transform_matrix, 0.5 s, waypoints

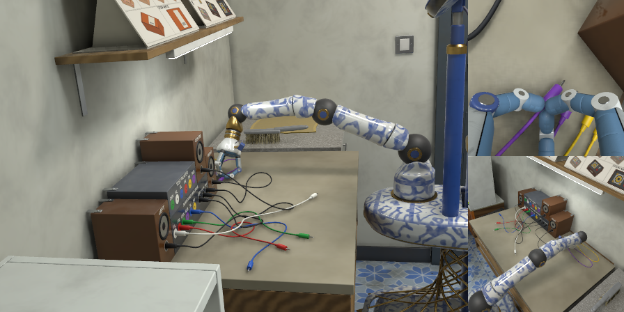R 722 178 11, 12 54 -84, 93 23 28, 4, tips 0 -11 132, 7 4 129, -9 6 131. Base. Camera -12 1903 687, 35 -89 -30, -94 -34 -8
matrix: -0.336 0.934 0.117 0.722 0.813 0.225 0.537 0.178 0.476 0.276 -0.835 0.011; gripper: 0.004; thumb: 0.000 -0.011 0.132; index: 0.007 0.004 0.129; middle: -0.009 0.006 0.131
base: 0.000 0.000 0.000

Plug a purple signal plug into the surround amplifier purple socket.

matrix: -0.336 0.934 0.119 0.722 0.813 0.224 0.538 0.178 0.475 0.278 -0.835 0.052; gripper: 0.000; thumb: 0.000 -0.005 0.129; index: 0.002 0.001 0.127; middle: -0.001 0.000 0.127
